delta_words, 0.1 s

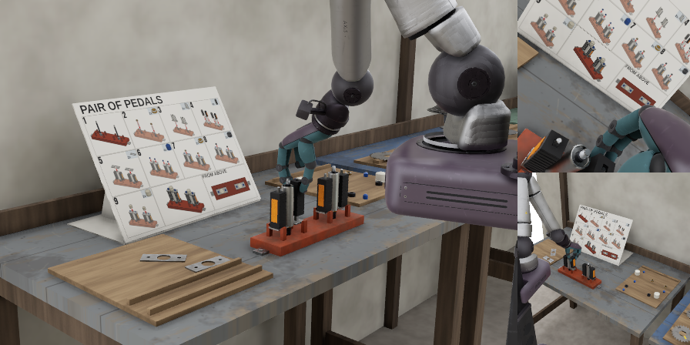R 79 344 1305, 0 100 1, -72 -1 69, 17, tips 15 30 124, 24 62 125, 7 62 125, -10 42 56, -22 42 51. Base. Camera 1261, 0 24 97, 100 -1 0

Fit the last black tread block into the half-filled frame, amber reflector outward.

R right 1 down 12 tipaway 0 close 15t502515496i500494498m499493497r499501500l500500500 B500500500
